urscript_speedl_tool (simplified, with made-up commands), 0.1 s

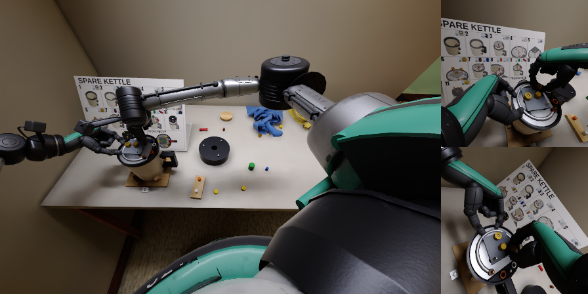R -255 400 355, 0 100 1, -57 -1 82, 7, tips 12 36 123, 24 57 124, 7 60 125, -10 43 56, -22 41 51. L -332 417 332, 71 70 4, 5 1 -100, 15, tips 17 -25 124, 16 -67 124, 6 -44 72, -10 -41 64, -22 -40 58. Base. Head -32 48. Camera 568, 2 77 63, 100 -3 0

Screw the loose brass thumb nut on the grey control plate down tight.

right: speedl(in_tool([-0.005, -0.004, -0.001, -0.01, 0.00, -0.49]), a=5)
right: rq_move(255)
right: set_thumb([0.000, 0.000, 0.000])
right: set_index([0.000, 0.000, 0.000])
right: set_middle([0.000, 0.000, 0.000])
right: set_ring([0.000, 0.000, 0.000])
right: set_little([0.000, 0.000, 0.000])
left: speedl(in_tool([0.013, 0.000, -0.001, 0.00, 0.03, 0.03]), a=5)
left: rq_move(205)
left: set_thumb([0.000, 0.000, 0.000])
left: set_index([0.000, 0.000, 0.000])
left: set_middle([0.000, 0.000, 0.000])
left: set_ring([0.000, 0.000, 0.000])
left: set_little([0.000, 0.000, 0.000])
set_base([0.000, 0.000, 0.00])
set_head([0.00, 0.00])
